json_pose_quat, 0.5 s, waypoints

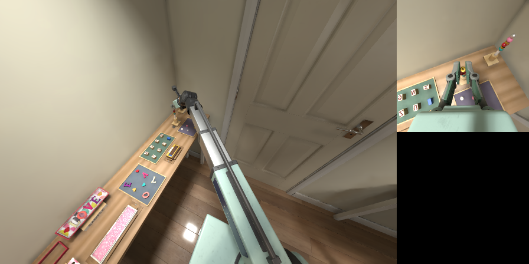R 650 685 1004, 26 73 -64, 94 -34 0, 11. Camera 27 203 1569, 61 28 -74, 42 -91 0
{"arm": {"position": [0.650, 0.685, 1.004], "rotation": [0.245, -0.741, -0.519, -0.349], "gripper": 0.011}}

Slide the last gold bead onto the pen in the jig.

{"arm": {"position": [0.650, 0.685, 0.992], "gripper": 0.007}}
